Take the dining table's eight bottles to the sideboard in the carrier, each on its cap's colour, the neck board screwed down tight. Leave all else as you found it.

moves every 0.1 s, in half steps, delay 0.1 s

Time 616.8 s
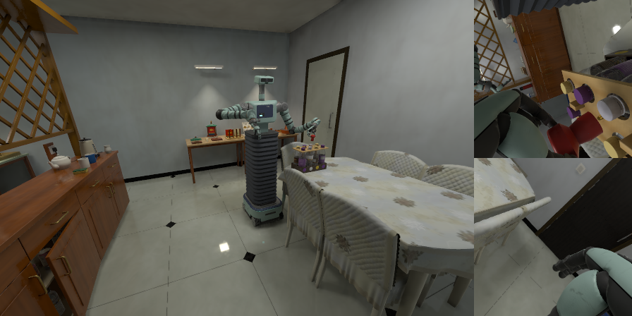C519 R537576604500600500532500405081t513490603i518589604m503590605e460532655 L676593668506554416600497505023t513487605i512440605m505462553e654594755

L466526453480508505500
L481532477489504503500
L494530494
L500518503e498500504
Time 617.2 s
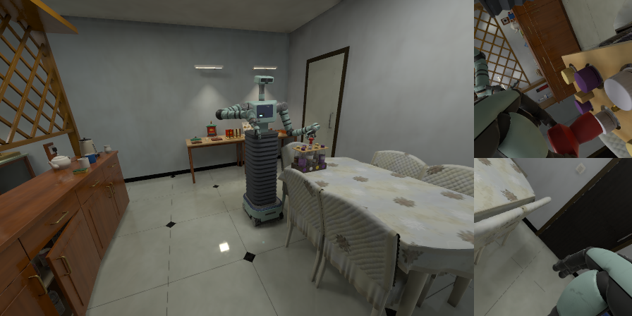C519 R537577604500600500532500405081t513490603i518589604m503590605e460532655 L668598656498540408600500498023t513487605i512440605m505462553e645597745

hold
hold
hold
L498502504496500498500
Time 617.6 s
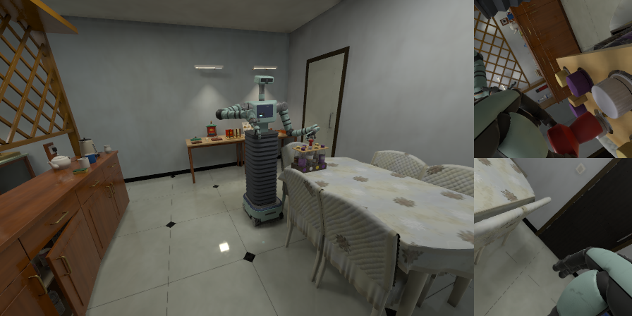C519 R537576604500600500532500405081t513490603i518589604m503590605e460532655 L668601656498540408600500498023t513487605i512440605m505462553e645597746

L498508507494500497500e497502511
L500512506496500498500e504502516
L500510506496500498500e503500511
L500508506e500500506
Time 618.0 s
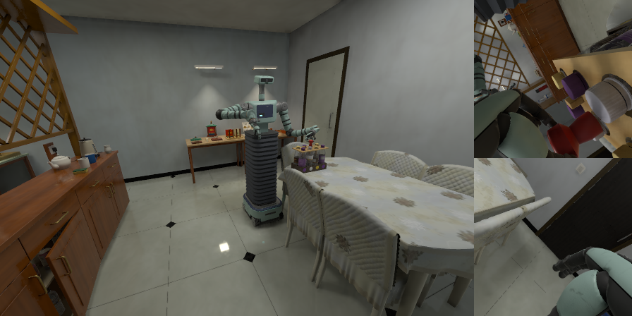C519 R537577604500600500532500405081t513490603i518589604m503590605e460532655 L668603657499538407600499498023t513487605i512440605m505462553e645597748

L501506504
L500508503t499486498
L499506501
hold
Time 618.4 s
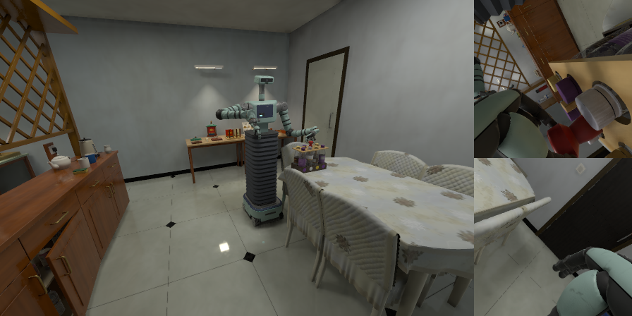C519 R537576604500600500532500405081t513490603i518589604m503590605e460532655 L668605657499537407600498498023t513487605i512440605m505462553e644597749

L500498503
hold
hold
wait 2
L501498501500504500500
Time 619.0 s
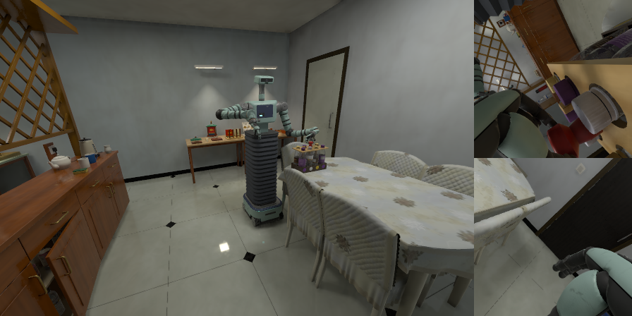C519 R537577604500600500532500405081t513490603i518589604m503590605e460532655 L668606657499537407600498498023t513487605i512440605m505462553e644597749

L503498503500510500500
L504498502500520500500
L504498502500528500500
L507498502500534500500
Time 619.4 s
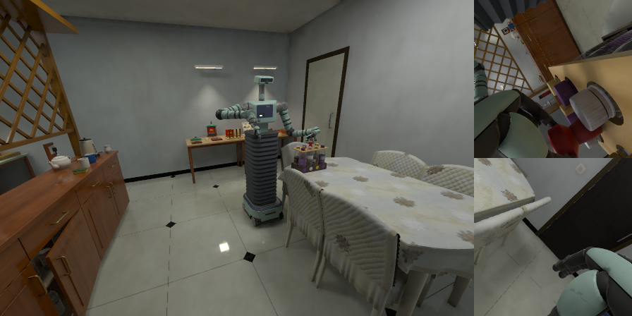C519 R536576604500600500532500405081t513490603i518589604m503590605e460532655 L668606657491537407599498490023t512487605i512440605m505462553e649596748

L506498500500536500500
L506498500501534499500
L506498500501534499500
L503498500500528500500
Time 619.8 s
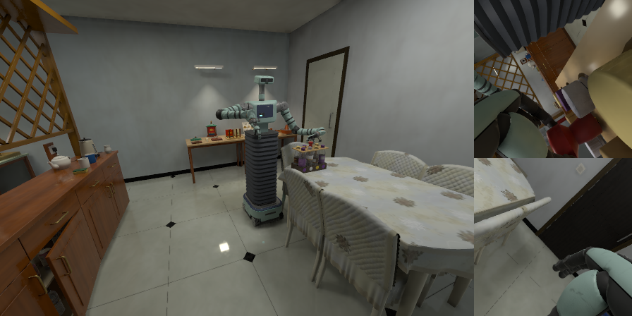C519 R537576604500600500532500405081t513490603i518589604m503590605e460532655 L668606657467537413593498464023t512487605i512440605m505462553e661589743

L503498500500518500500
hold
hold
Lt501489498i502511498
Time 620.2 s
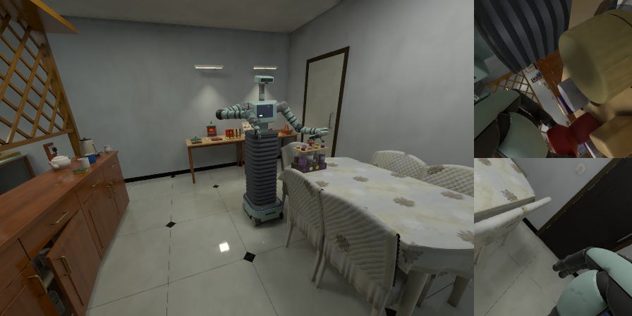C519 R537577604500600500532500405081t513490603i518589604m503590605e460532655 L669606657455537419587499451023t512487605i512439605m505462553e667584738

Lt500496500i500504500
Lt500501500i500499500
Lt500501500i500499500
Lt500502500i500498500
Lt500502500i500498500
Lt500505500i500493500m500500501
Lt501509500i501489500m500501505
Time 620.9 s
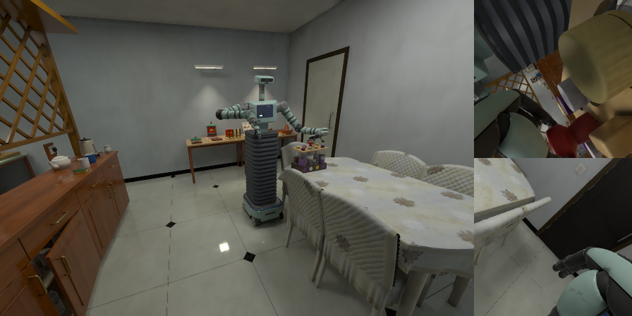C519 R537576604500600500532500405081t513490603i518589604m503590605e460532655 L669606657455537419587498451027t512489605i512436606m505462553e667585738

Lt501506500
Lm500500505
L500494503m500500505
L500482503
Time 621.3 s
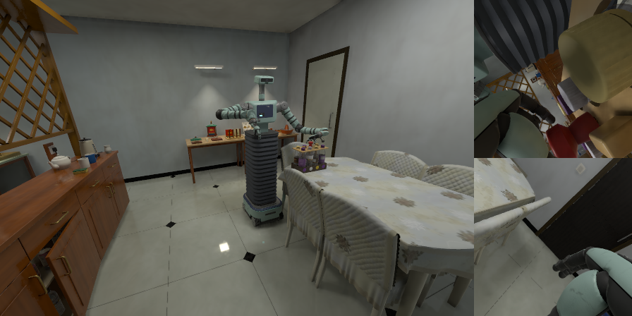C519 R537576604500600500532500405081t513490603i518589604m503590605e460532655 L669606657455537419587498451039t512496605i513426606m505463557e667585738

L499468501m500500503
L497450503m500500502
L498436504500502500500
L500432503
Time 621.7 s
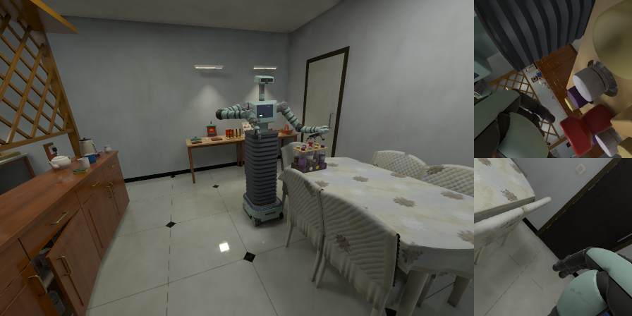C519 R537577604500600500532500405081t513490603i518589604m503590605e460532655 L669600657455537419587498451039t513496605i513426606m505463562e668583740

L499438501
L499450501e509492497
L499466501e504496496
L499482501
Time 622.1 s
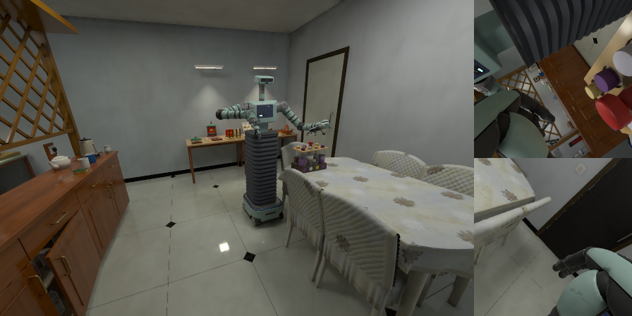C519 R537576604500600500532500405081t513490603i518589604m503590605e460532655 L669587657455538419587498450039t513496605i513426606m505463562e672580741

L499492501
hold
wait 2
Lt500501500i501497500m500500503
Lt500506500i503493500m499497519
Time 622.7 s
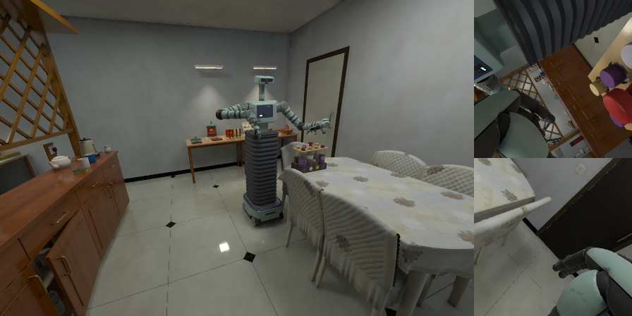C519 R537576604500600500532500405081t513490603i518589604m503590605e460532655 L669585657454537419587498450039t513496605i513426606m505463562e673580740

Lt500511500i505490500m499478537
Lt500512499i505491500m500456538
Lt500509498i505492498m501452523
Li503496499m501468506
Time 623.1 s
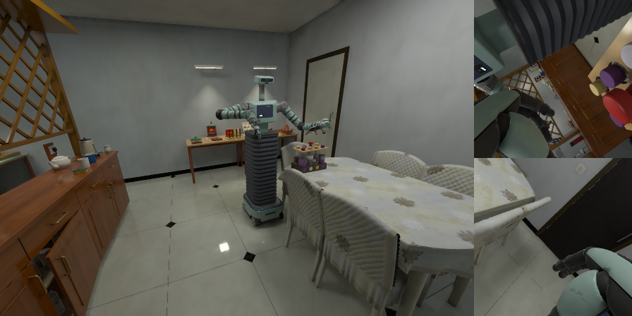C519 R537576604500600500532500405081t513490603i518589604m503590605e460532655 L669585657454537419587498450064t512506604i517415606m504445599e673580740

Lm501484499
Lm500494499
Lm500497500
hold
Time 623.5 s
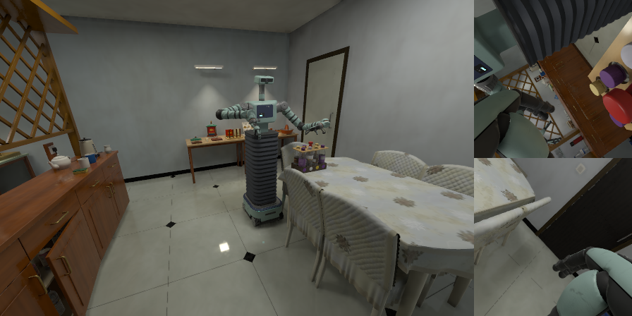C519 R537576604500600500532500405081t513490603i518589604m503590605e460532655 L669585657454537419587498450080t512511603i520412605m505412605e673580740

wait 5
L500496503
R499486501e501492499 L500486503e515478510
R499472501e503478500 L499472501e526452519
R500466503e501470501 L500466503e522444517
R498474504e503474500 L500474503e514456512
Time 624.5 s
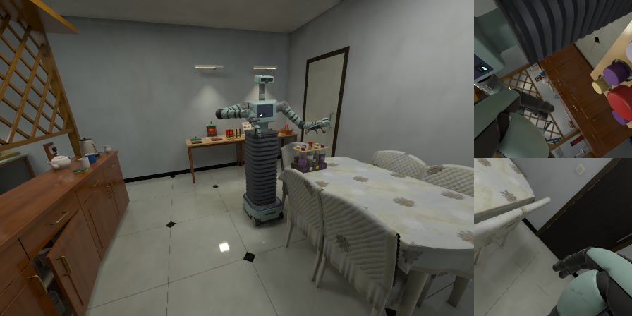C519 R537574604500600500532500405081t513490603i518589604m503590605e460530655 L669582657454537419587498450080t512511603i520411604m505411605e676575743

R498488504 Le508476506
hold
L499498501
hold
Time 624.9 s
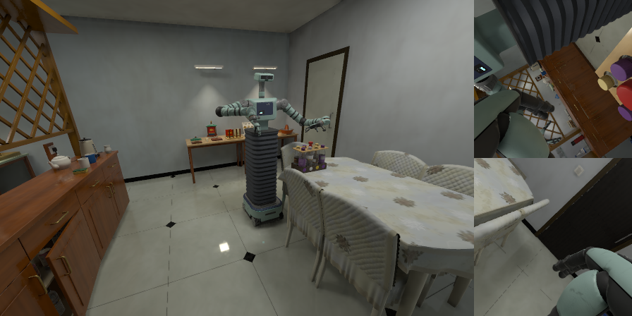C519 R537570604500600500532500405081t513490603i518589604m503590605e460526656 L669579657454537419587498450080t512511603i520411604m505411605e678568744

R499496501
hold
hold
hold
hold
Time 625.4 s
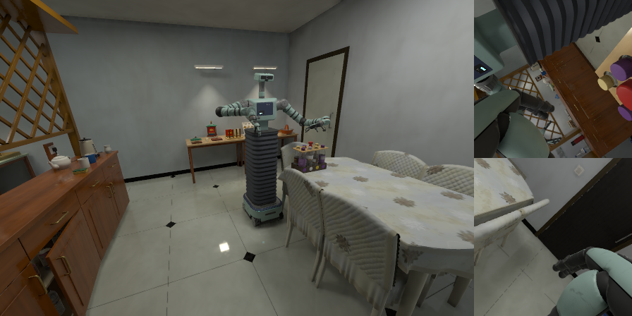C519 R537571604500600500532500405081t513490603i518589604m503590605e460526656 L669579657454537419587498450080t512511603i520411604m505411605e679569744

L499500501507498499500
L497506503517494498500
L494512506526492495500e501498499
L493516507537488492500e502498496
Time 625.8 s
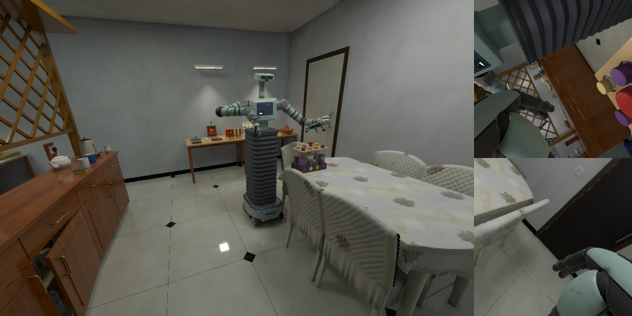C519 R537571604500600500532500405081t513490603i518589604m503590605e460526656 L668581657457545422588502453080t512511603i520411604m505411605e679568745

L494518508547482491500e506494494
L496522510554476490500e507490496
L497524511560470487500e509488495
L501524513563462484500e509488495
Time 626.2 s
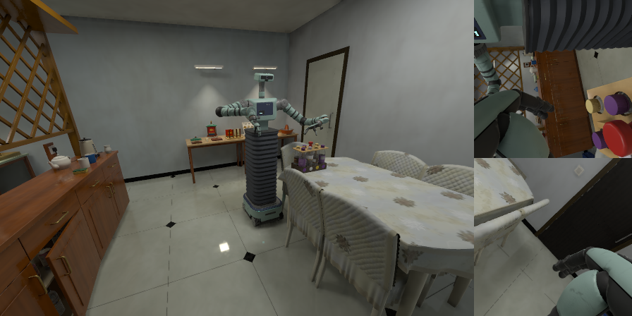C519 R537570604500600500532500405081t513490603i518589604m503590605e460526656 L668587659472574439595510469080t512511603i520411604m505411605e680567744

L502524514564452483500e510488496
L502518514561442480500e510486496
L502514514559434477500e510486496
L504510513551426479500e510486496
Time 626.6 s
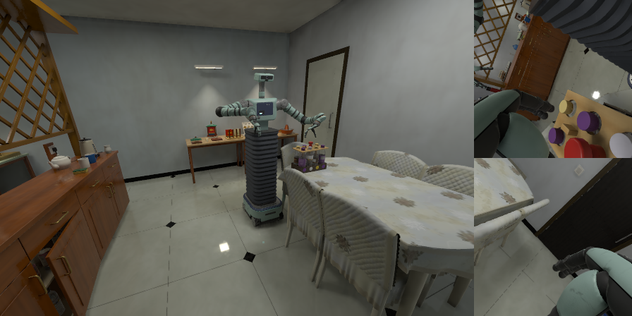C519 R537570604500600500532500405081t513490603i518589604m503590605e460526656 L670593663502597476599501512080t512511603i520411604m505411605e682564744

L504506507543420478500e510486496
L503502503533416480500e510484496
L501498499523412481500
L502494496512412483500
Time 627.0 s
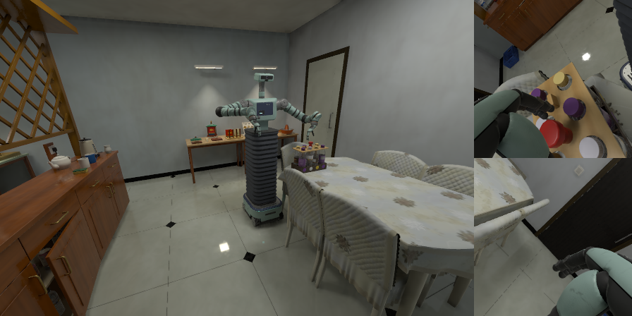C519 R537570604500600500532500405081t513490603i518589604m503590605e460526656 L671595665520597515572475565080t512511603i520411604m505411605e684561743

L497492491502414487500
L496490487493418490500
L496488484486422494500e507490499
L495484483480430497500e510486502
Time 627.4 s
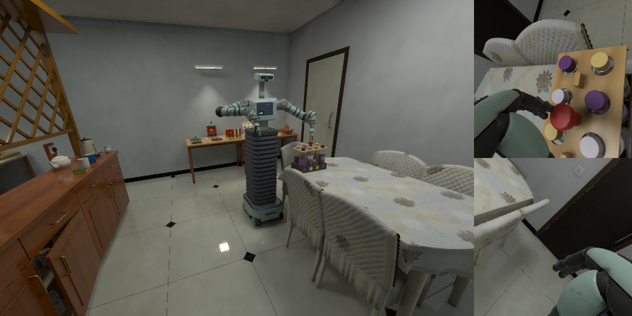C519 R537571604500600500532500405081t513490603i518589604m503590605e460526656 L671594663515595527516471594080t512511603i520411604m505411605e686558743

L495482483476438501500e507488502
L493482484474446502500e504490502
L492484486476454504500e506490500
L493484487477464505500e506492500
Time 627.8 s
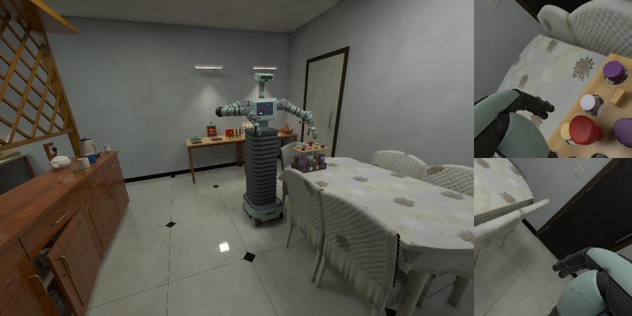C519 R537570604500600500532500405081t513490603i518589604m503590605e460526656 L670591658506599514472488595080t512511603i520411604m505411605e688555743

L495484489480472505500e503496500
L496486493484480504500e501496501
L497490497490488504500e501496501
L497494500496494501500
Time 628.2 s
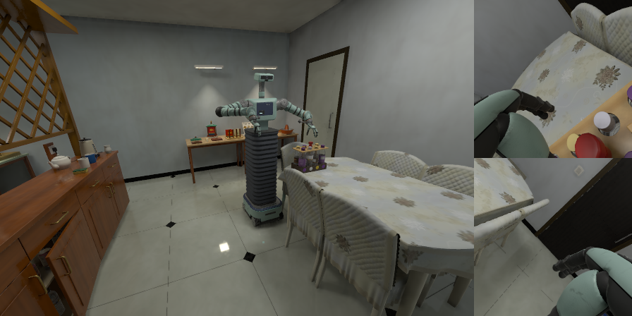C519 R537570604500600500532500405081t513490603i518589604m503590605e460526656 L669588655501600501454499589080t512511603i520411604m505411605e689554743

L499498501
L500498503500500500500
hold
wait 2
L500504503t500493502i500502501m500503500
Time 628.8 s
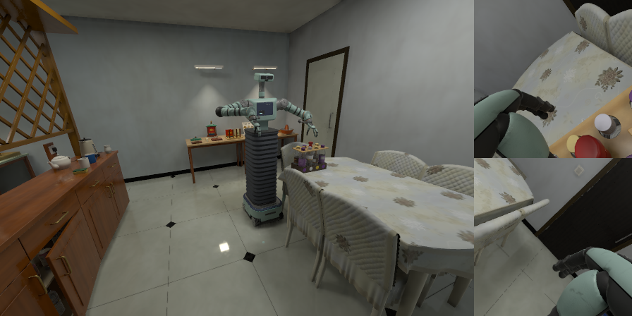C519 R537571604500600500532500405081t513490603i518589604m503590605e460526656 L668588655500600500452500588080t512511603i520411604m505411605e689554743

L500510503t500486502i500508501m500508500
L499512501t500484501i500512501m500512500
L499512501i500512500m500512500
L500506503t500497499i500508499m500505500
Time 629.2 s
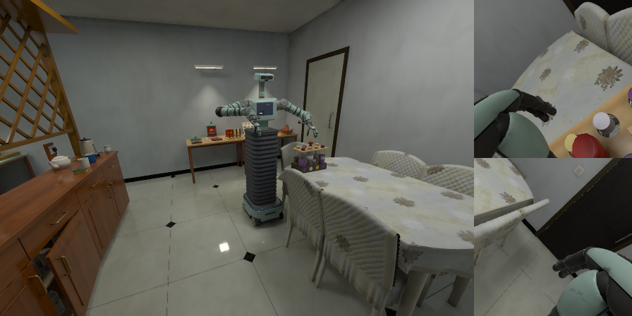C519 R537571604500600500532500405081t513490603i518589604m503590605e460526656 L668591655500600500452500588063t513497605i520421606m505420605e688555744

L500500503t500499500m500505500
Lt500499500i500502500
Lm500503500
R501498501
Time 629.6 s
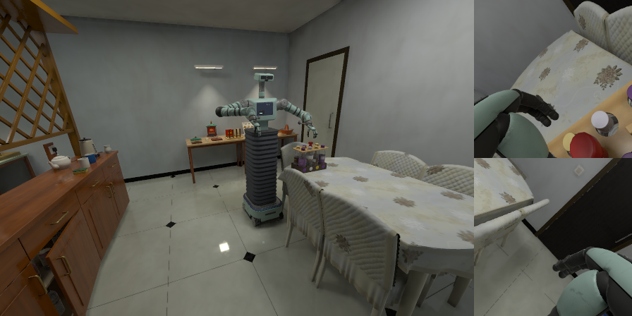C519 R537571604500600500532500405081t513490603i518589604m503590605e460526656 L668592655500600500452500588055t513495604i520427605m505426605e688555744

R511508506506502494500
R536536515524508482500
R573568527547518466500e540542475
R611592544569530451500e562558469
